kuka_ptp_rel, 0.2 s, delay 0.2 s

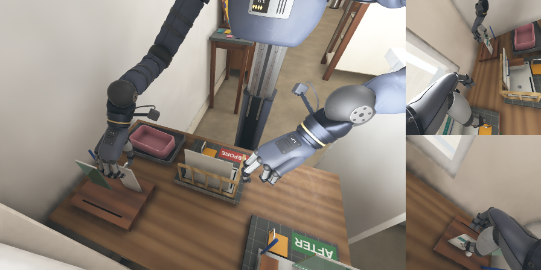R joints 29 25 -27 84 24 -64 16, 625 -222 1010, 0 -1 -100, 99 13 0, 32, tips 15 22 125, 21 69 126, 4 70 126, -12 71 122, -27 72 109. L joints 89 52 -115 111 64 -31 25, 498 150 1089, -1 0 -100, -68 73 0, 75, tips 15 -2 124, 24 -92 125, 7 -91 126, -10 -41 66, -21 -39 59. Torso joints 924. Base. Camera 784 135 1487, -60 -33 -73, -47 88 -1

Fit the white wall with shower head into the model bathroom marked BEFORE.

R: PTP_REL {A1 -0.52, A2 -0.32, A3 -0.20, A4 -1.23, A5 -0.37, A6 1.58, A7 -0.16}
R: GRIP(16.1)
R: SET_thumb({thumb_x 0.1, thumb_y 3.6, thumb_z 0.3})
R: SET_index({index_x 0.2, index_y -3.5, index_z 0.0})
R: SET_middle({middle_x 0.0, middle_y -2.3, middle_z 0.0})
R: SET_ring({ring_x 0.0, ring_y -2.6, ring_z 0.0})
R: SET_little({little_x 0.0, little_y -1.6, little_z 0.0})
L: PTP_REL {A1 0.00, A2 0.06, A3 0.00, A4 0.07, A5 -0.05, A6 -0.01, A7 0.03}
